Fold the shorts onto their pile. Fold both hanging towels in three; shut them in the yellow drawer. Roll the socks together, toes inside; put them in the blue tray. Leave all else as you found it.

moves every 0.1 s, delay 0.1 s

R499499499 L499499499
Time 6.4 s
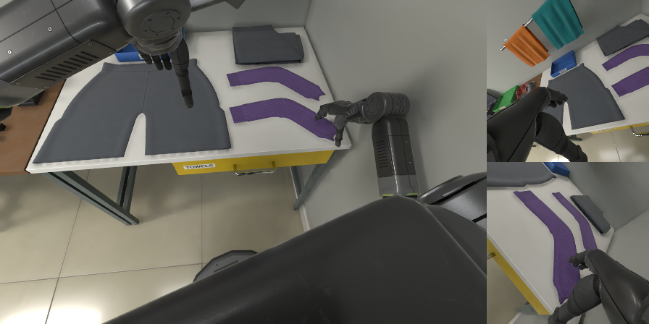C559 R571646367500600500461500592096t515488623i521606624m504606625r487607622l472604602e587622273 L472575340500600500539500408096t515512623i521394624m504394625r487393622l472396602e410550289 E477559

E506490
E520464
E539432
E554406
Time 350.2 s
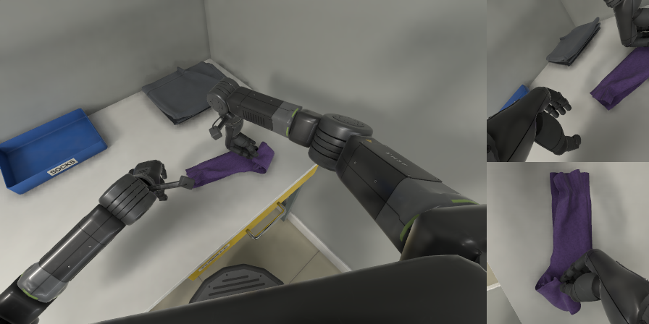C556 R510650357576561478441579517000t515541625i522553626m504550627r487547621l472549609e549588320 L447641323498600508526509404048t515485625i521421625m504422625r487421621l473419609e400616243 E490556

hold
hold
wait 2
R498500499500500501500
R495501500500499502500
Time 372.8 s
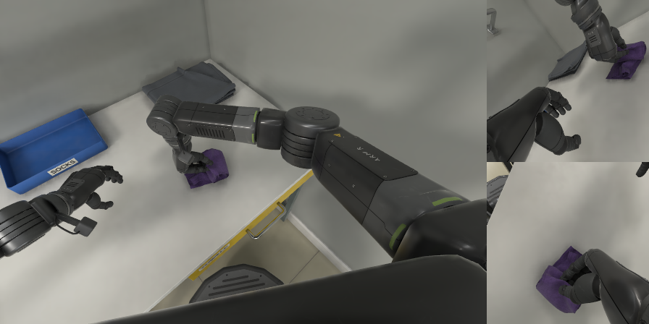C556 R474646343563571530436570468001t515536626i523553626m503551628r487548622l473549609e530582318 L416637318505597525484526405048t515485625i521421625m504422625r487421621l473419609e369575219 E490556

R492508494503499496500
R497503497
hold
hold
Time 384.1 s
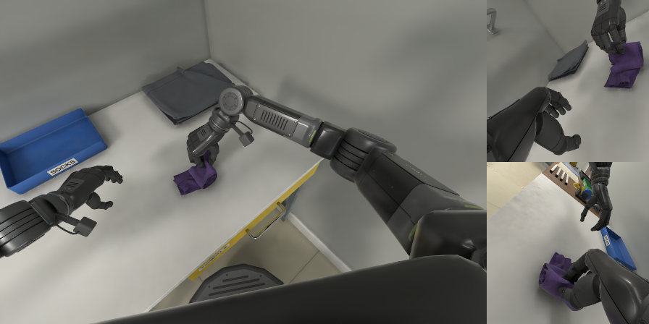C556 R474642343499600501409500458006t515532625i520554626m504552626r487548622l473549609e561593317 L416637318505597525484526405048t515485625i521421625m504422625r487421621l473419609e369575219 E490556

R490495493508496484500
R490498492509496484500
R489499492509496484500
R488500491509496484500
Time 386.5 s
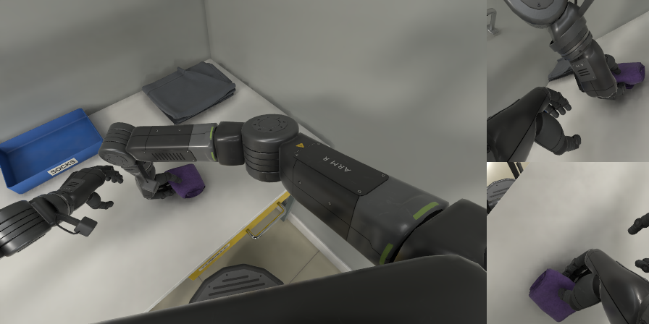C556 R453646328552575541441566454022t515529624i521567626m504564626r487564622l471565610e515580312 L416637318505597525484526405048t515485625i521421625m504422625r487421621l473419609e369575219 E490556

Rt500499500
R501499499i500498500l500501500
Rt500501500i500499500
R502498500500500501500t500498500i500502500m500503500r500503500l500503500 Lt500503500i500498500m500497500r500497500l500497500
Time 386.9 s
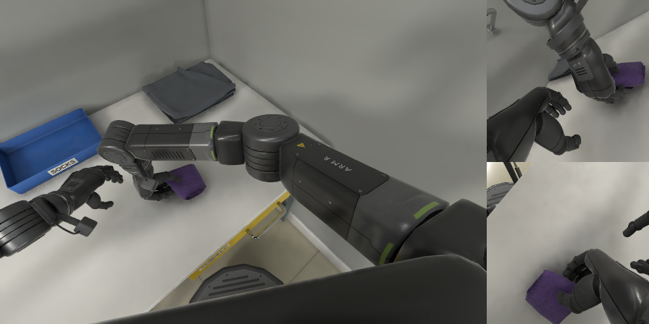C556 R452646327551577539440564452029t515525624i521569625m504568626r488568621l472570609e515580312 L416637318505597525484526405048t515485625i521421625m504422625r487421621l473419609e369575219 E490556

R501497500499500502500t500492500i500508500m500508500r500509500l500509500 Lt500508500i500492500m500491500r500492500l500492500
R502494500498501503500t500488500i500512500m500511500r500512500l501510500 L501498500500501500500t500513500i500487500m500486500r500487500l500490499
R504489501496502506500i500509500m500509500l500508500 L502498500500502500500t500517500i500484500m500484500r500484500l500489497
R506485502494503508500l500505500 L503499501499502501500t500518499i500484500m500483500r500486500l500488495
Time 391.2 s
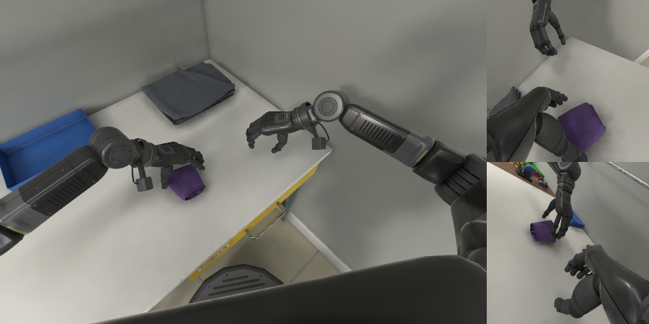C556 R517634352479598503404479517052t515513624i521580625m504581626r488581621l473583609e607591297 L459644334500600499417500444096t515512623i521394624m504394625r487393621l472398603e387595263 E490556

L500519501
L500519499
L500518498
L500510499
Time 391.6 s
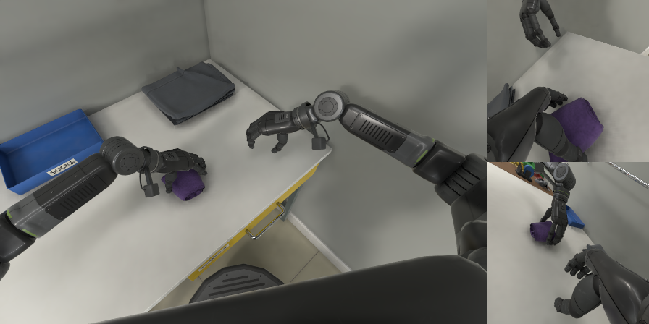C556 R517634352479598503404479517052t515513624i521580625m504581626r488581621l473583609e607591297 L459652334500600499417500444096t515512623i521394624m504394625r487393621l472398603e389599263 E490556

L500503499
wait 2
Lt500491502i500504501m500504500r500504500l500504502
Lt500485502i500509501m500509500r500510500l500508504
Lt500484501i500512501m500512500r500512500l500511505
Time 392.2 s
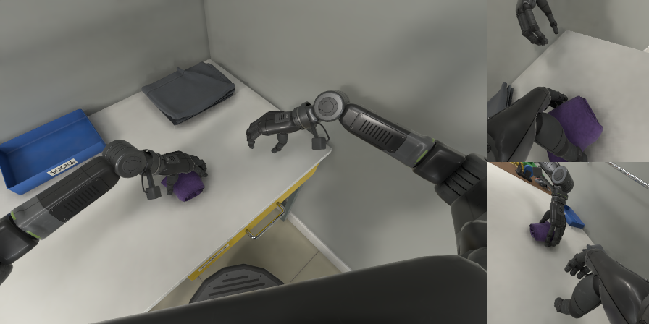C556 R517634352479598503404479517052t515513624i521580625m504581626r488581621l473583609e607591297 L459654334500600500417500444096t515511623i521396625m504395625r487394622l472399604e390600262 E490556

Lt500489500i500509499m500512500r500512500l500512503
Lt500490500i500509499m500512500r500512500l500512502
Lt500488500i500510500m500512500r500512500l500512500
Lt500488500i500512500m500512500r500512500l500509500
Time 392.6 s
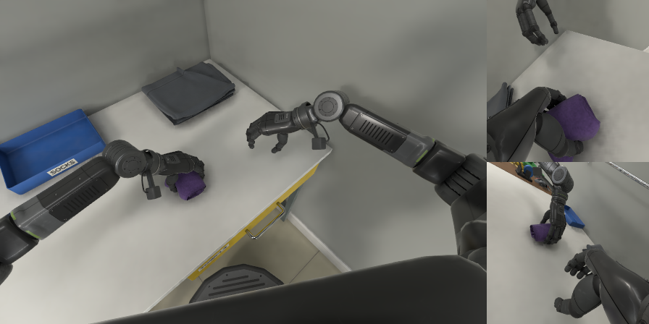C556 R517634352479598503404479517052t515513624i521580625m504581626r488581621l473583609e607591297 L459654334500600500417500444068t515494625i521410625m504410625r487410622l473415609e390600262 E490556

Lt500490500i500512500m500512500r500512500l500504500
Lt500501500i500501500m500501500r500505500l500499500
Lt500495499i500502500m500501500r500505500l500501500
Lt500493499i500503500m500502500r500504500l500503500
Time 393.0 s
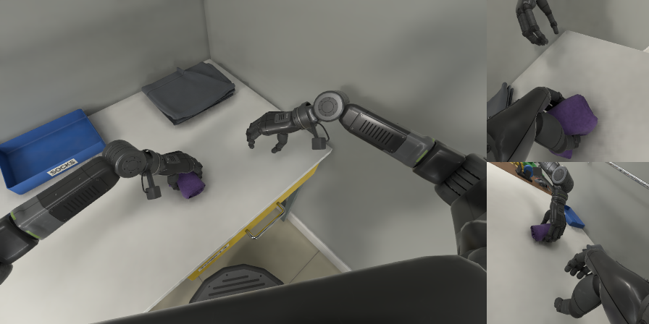C556 R517634352479598503404479517052t515513624i521580625m504581626r488581621l473583609e607591297 L459654334500600500417500444045t515483625i521422625m504423626r487424622l473423609e390600262 E490556

hold
Lt500494499i500504499m500503499r500503500l500503500
Lt500495499i500504499m500503499r500504500l500503500
Lt500495500i500504500m500503500l500503500
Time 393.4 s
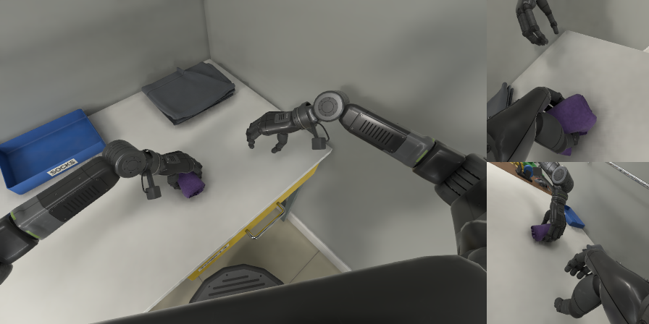C556 R517634352479598503404479517052t515513624i521580625m504581626r488581621l473583609e607591297 L459654334500600500417500444038t515478624i521425625m504425625r487427622l473426609e390600262 E490556

hold
Li500503500m500502500r500502500l500502500
Lm500503500r500503500l500503500
Lr500504500l500503500
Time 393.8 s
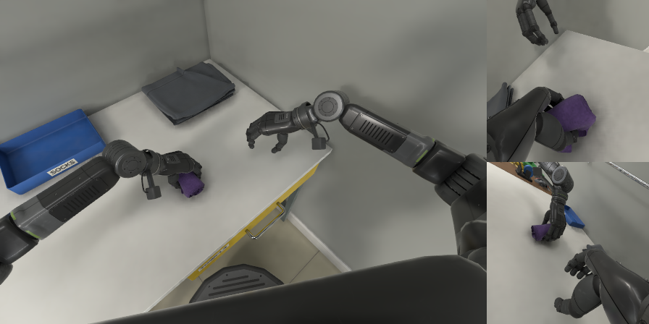C556 R517634352479598503404479517052t515513624i521580625m504581626r488581621l473583609e607591297 L459654334500600500417500444031t515474624i521428625m504428625r487431622l472429609e390600262 E490556

Lt500499500
Ll500502500
Lt500499500
Lt500499500m500501500r500501500
Lt500499500
L500496499t500499500
L500492499r500502500l500501500
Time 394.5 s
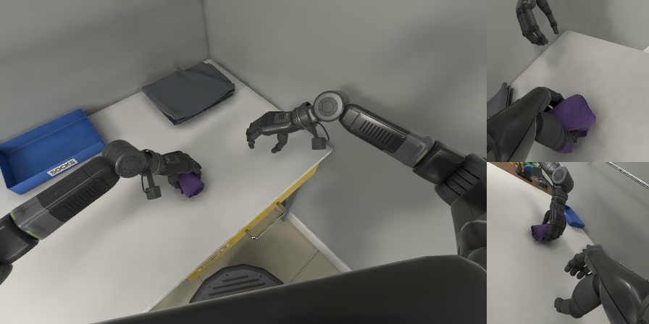C556 R517634352479598503404479517052t515513624i521580625m504581626r488581621l473583609e607591297 L459654334500600500417500444030t515475624i521428625m504431625r487434622l472433609e390600262 E490556

L499486499
L499482499t500499500
L497480500501498499500
L495479500502496498500e491491497
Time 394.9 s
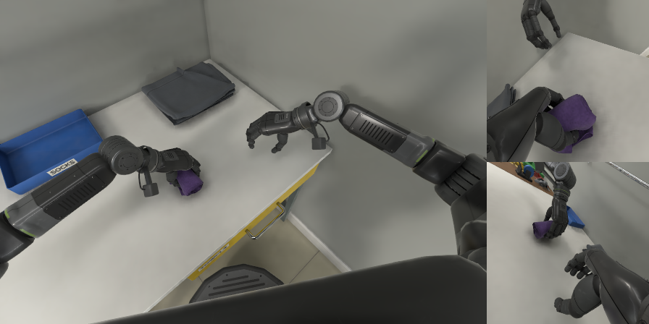C556 R517634352479598503404479517052t515513624i521580625m504581626r488581621l473583609e607591297 L459650334500600500417500444030t515475624i521429625m504431625r487435622l472434609e389598263 E490556

L491481500502495498500i500501500e489491495
L490484500502495498500
L492488500501497498500
R500498500 L494492500500498499500
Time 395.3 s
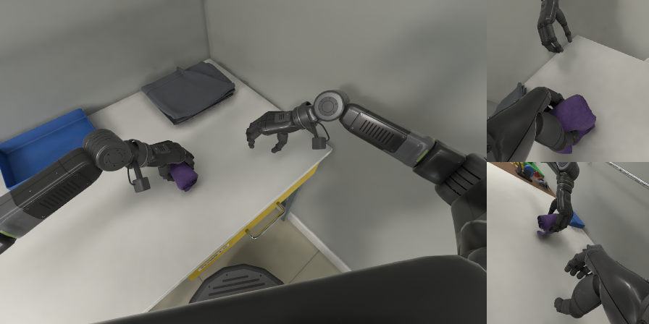C556 R517633352479598503404479517052t515513624i521580625m504581626r488581621l473583609e607591297 L456641335503600503421504438030t515475625i521429625m504431625r487435622l472434609e385594261 E490556

L497495500i500501500
hold
hold
Lm500501500
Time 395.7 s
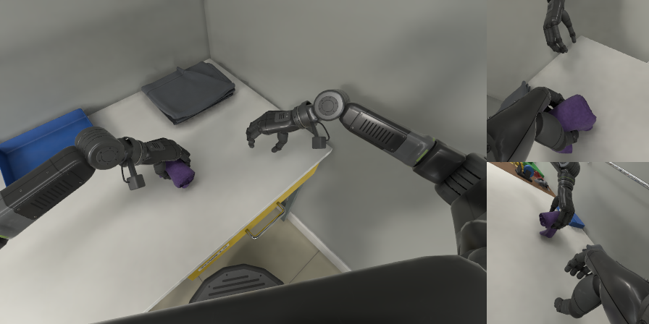C556 R517633353479598503404479517052t515513624i521580625m504581626r488581621l473583609e607591297 L455639335504600503423505437030t515475625i521429625m504431625r487435622l472434609e384593260 E490556

hold
L500499500501500500500
hold
Li500501500l500501500
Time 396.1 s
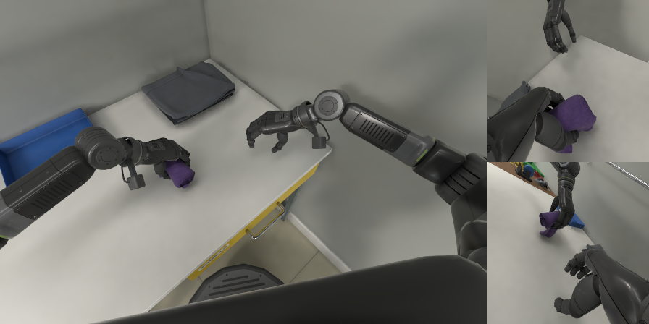C556 R517633353479598503404479517052t515513624i521580625m504581626r488581621l473583609e607591297 L455639335504600503423505437030t515475625i521429625m504432625r487435622l472434609e384593260 E490556

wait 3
L499499499
L496498499500499500500
L492497499500498500500
L484494499501496499500
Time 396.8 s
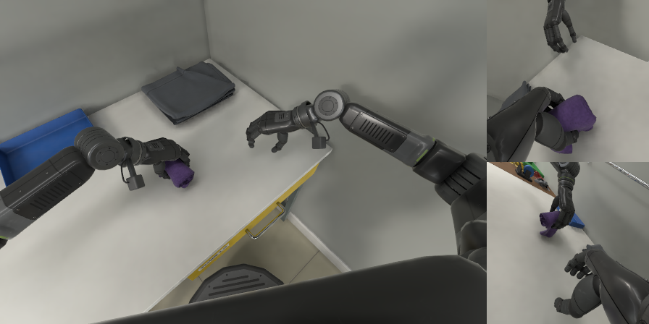C556 R517633353479598503404479517052t515513624i521580625m504581626r488581621l473583609e607591297 L454639335504600503423505437030t515475625i521430625m504432625r487435622l472434609e383593259 E490556

L477492499502494499500
L470491500502492499500
L467490500502491499500
L466490501503490500500
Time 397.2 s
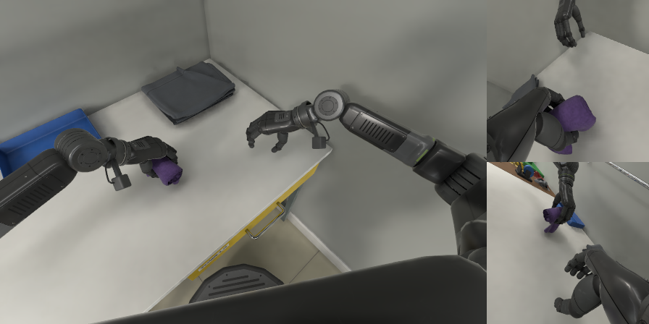C556 R517633353479598503404479517052t515513624i521580625m504581626r488581621l473583609e607591297 L445637335504600506429507430029t515475625i521430625m504432625r487435622l472434609e379590254 E490556

L465490501503490500500
L465492501502491499500r500501500
L465493501502491499500
L466494502502491500500
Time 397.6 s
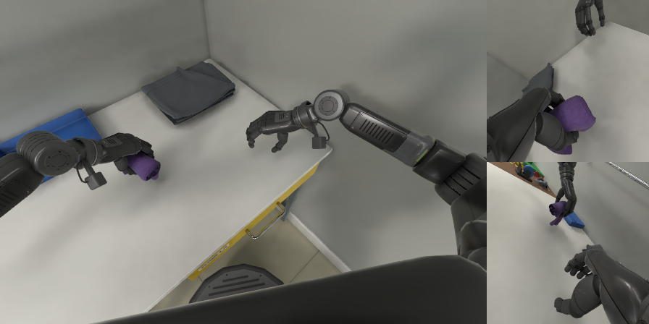C556 R517633353479598503404479517052t515513624i521580625m504581626r488581621l473583609e607591297 L430633336504599510439511421029t515475625i521430625m504432625r487435622l472434609e374584246 E490556

L465495502502491501500
L465496502502492500500
L464496501502493500500
L464496502502492500500
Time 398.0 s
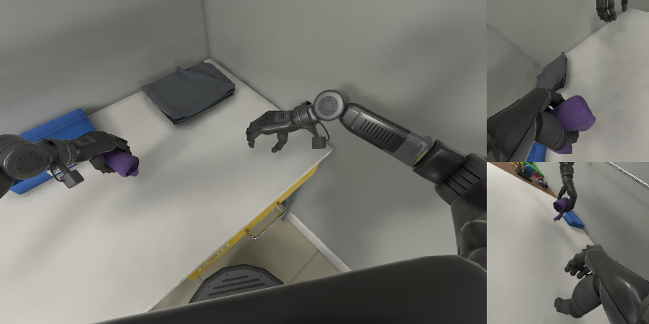C556 R517633353479598503404479517052t515513624i521580625m504581626r488581621l473583609e607591297 L415631337503599513450513414029t515475625i521430625m504432625r487436622l472434609e370579240 E490556

L464496502502492500500
L464497502502492500500
L464496502502492501500
L465496502502492501500
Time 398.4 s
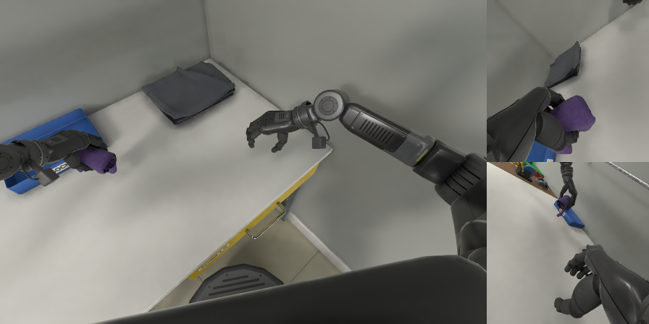C556 R517633353479598503404479517052t515513624i521580625m504581626r488581621l473583609e607591297 L399630339502599517460516410029t515475625i521430625m504432625r487436622l472434609e368575235 E490556

L465497503502493500500
L465498504502493500500
L466498505502492501500
L466498506502492501500
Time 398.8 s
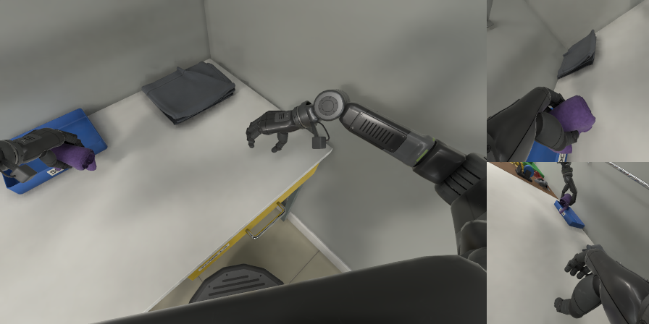C556 R517633353479598503404479517052t515513624i521580625m504581626r488581621l473583609e608591297 L383629340500598519470518406029t515475625i521430625m504432625r487436622l472434609e368573233 E490556

L467498508501492500500
L467498510501493500500e501501508
L466499512501493501500
L463499514502493501500
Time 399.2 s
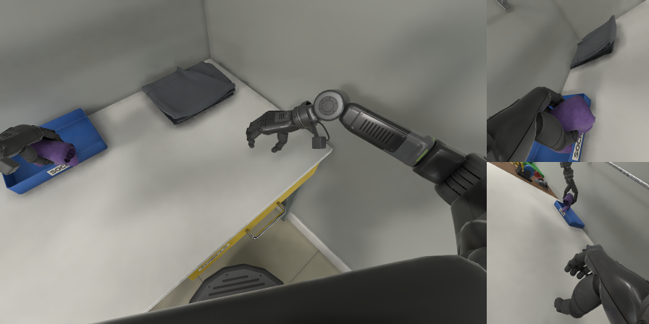C556 R517633353479598503404479517052t515513624i521580625m504581626r488581621l473583609e608591297 L369629344497598521481520404029t515475625i521430625m504432625r487436622l472434609e368573235 E490556

L462501516501494501500
L463502517501494501500
L468504517501494501500
L477506513501494502500
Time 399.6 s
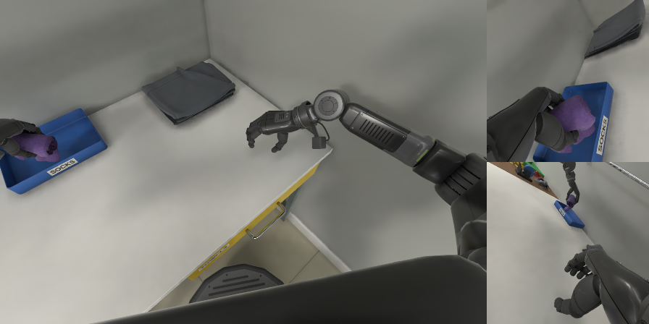C556 R517633353479598503404479517052t515513624i521580625m504581626r488581621l473583609e608591297 L352630351495597522490521403029t515475625i521430625m504432625r487436622l472434609e371578243 E490556

L485508509500495502500
L493515505498497501500
L499521503496498501500
L501519502497499501500
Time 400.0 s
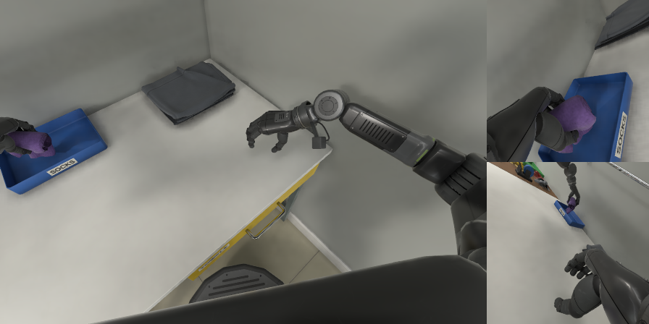C556 R517633353479598503404479517052t515513624i521580625m504581626r488581621l473583609e608591297 L344635355492598521496521402029t515475625i521430625m504432625r487436622l472434609e374581251 E490556

R501499499 L502512501
L502505500499500500500
hold
L500498499
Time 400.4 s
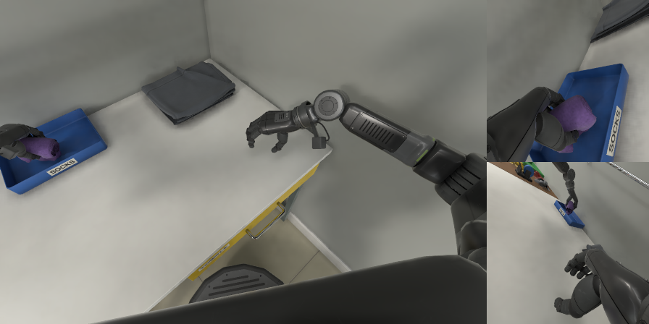C556 R517633352479598503404479517052t515513624i521580625m504581626r488581621l473583609e608591297 L345642356492598517497517402029t515475625i521430625m504432625r487436622l472434609e376584254 E490556

hold
hold
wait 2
L502498499
L502497500
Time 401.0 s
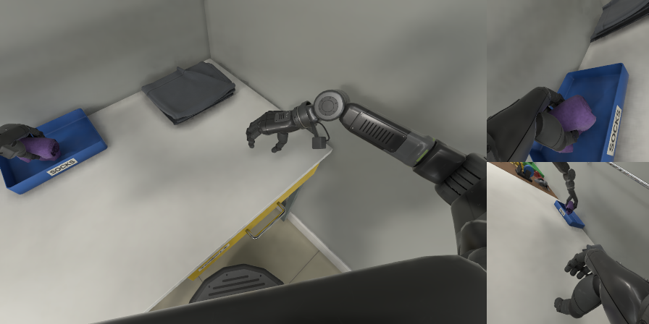C556 R517633352479598503404479517052t515513624i521580625m504581626r488581621l473583609e608591297 L344642356492598517497517401029t515475625i521430625m504432625r487436622l472434609e376583254 E490556

hold
hold
hold
L501500500
L501502501
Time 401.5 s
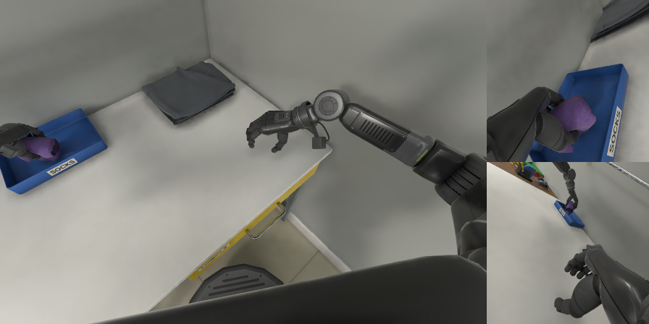C556 R517633352479598503404479517052t515513624i521580625m504581626r488581621l473583609e608591297 L345641356492598517497517401029t515475625i521430625m504432625r487436622l472434609e376583254 E490556

L501505504
L501508507
L502509509499500500500
L502509510
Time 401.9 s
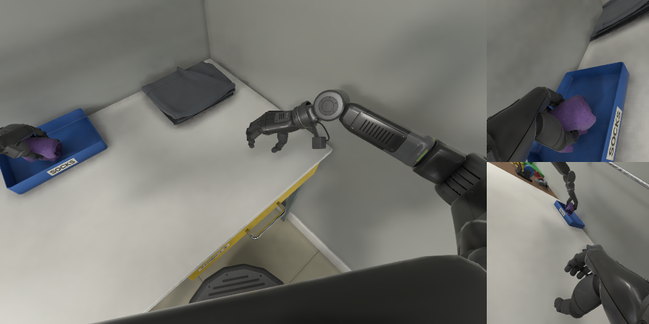C556 R517633352479598503404479517052t515513624i521580625m504581626r488581621l473583609e608591297 L345644358492598517497517401029t515475625i521430625m504432625r487436622l472434609e378585258 E490556

L501510511499499501500
L500509512499499501500
L500508511
L501507509499500500500
